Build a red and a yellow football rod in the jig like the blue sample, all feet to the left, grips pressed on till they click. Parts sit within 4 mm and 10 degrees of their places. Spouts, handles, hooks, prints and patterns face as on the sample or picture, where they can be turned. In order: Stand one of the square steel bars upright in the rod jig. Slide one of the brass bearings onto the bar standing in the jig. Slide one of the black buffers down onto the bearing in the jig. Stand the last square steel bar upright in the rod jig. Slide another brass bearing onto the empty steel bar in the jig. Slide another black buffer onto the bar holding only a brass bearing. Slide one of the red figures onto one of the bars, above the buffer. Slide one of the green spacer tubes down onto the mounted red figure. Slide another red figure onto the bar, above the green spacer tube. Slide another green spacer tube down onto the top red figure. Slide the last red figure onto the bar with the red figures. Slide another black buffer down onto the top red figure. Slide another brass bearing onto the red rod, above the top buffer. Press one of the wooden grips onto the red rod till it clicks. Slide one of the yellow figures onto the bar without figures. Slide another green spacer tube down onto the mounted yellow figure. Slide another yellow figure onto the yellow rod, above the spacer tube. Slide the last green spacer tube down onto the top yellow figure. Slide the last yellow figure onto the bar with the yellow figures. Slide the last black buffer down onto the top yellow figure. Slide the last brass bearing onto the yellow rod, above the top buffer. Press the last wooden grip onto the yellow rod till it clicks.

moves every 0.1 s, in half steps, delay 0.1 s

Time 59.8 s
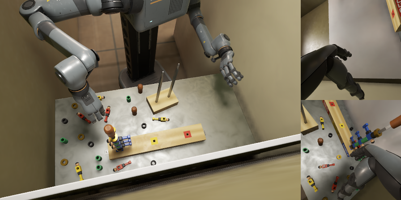C565 R450676324470592525558539428096t517487622i529606623m506607625r482607621e398635400 L609681358560519422564547561096t517513622i529394623m506393625r482393621e572690493

L517516517503490537500
L515518516503490537500
L515520516505490536500
L514520518505490536500
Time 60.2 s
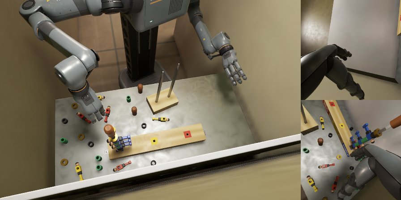C565 R450676324470592525558539428096t517487622i529606623m506607625r482607621e398635400 L613686362557538427544561566096t517513622i529394623m506393625r482393621e571689496

L513520518504490536500
L511522517504490536500
L509522516503490537500
L506522517503490537500
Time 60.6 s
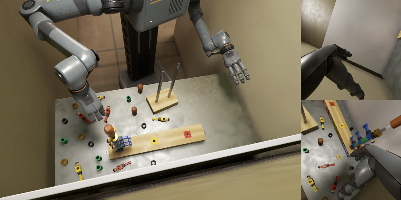C565 R450676324470592525558539428096t517487622i529606623m506607625r482607621e398635400 L615691366550554432521568570096t517513622i529394623m506393625r482393621e571688499

L504522517505488536500
L504524519505488536500
L502524518505490536500
L500526517505490536500
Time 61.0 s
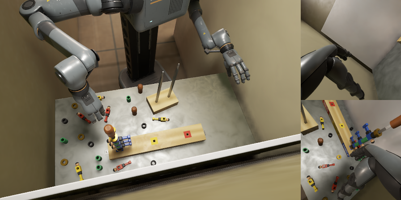C565 R450676324470592525558539428096t517487622i529606623m506607625r482607621e398635400 L616697370538569438496568573096t517513622i529394623m506393625r482393621e571686501

L498526516505490536500
L495526518505490536500e504492512
L493526519506490534500e504490512
L492526521508488535500
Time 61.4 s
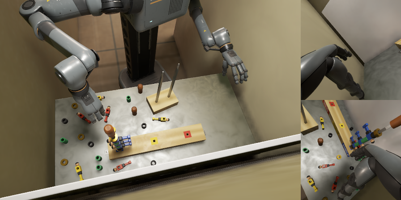C565 R450676324470592525558539428096t517487622i529606623m506607625r482607621e398635400 L614703374522579443472561574096t517513622i529394623m506393625r482393621e571685504

L490526520508488535500
L487528518508490535500
L484528520510490536500
L484526520510490536500
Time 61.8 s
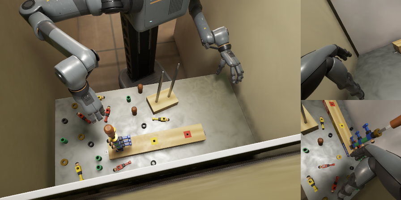C565 R450676324470592525558539428096t517487622i529606623m506607625r482607621e398634400 L611709379504586449452547574096t517513622i529394623m506393625r482393621e571683506

L482524519510492536500
L482522519508492529500
L485516516507494522500
L491508507504498512500
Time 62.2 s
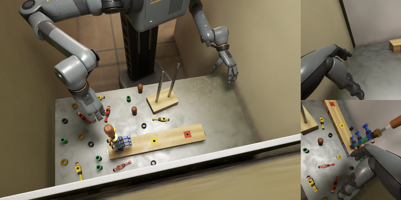C565 R450676324470592525558539428096t517487622i529606623m506607625r482607621e398634400 L607714383486588454438529573096t517513622i529394623m506393625r482393621e571682508

hold
hold
hold
B500500496
B501500485
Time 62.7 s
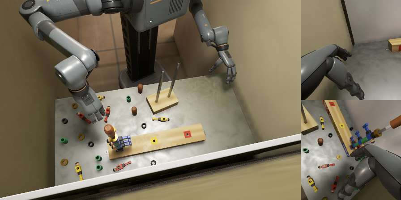C565 R450676324470592525558539428096t517487622i529606623m506607625r482607621e398634400 L606715384483588455436526573096t517513622i529394623m506393625r482393621e571681508

B503500468
R497500501 B505500451
L499500497 B506500438
B506500431
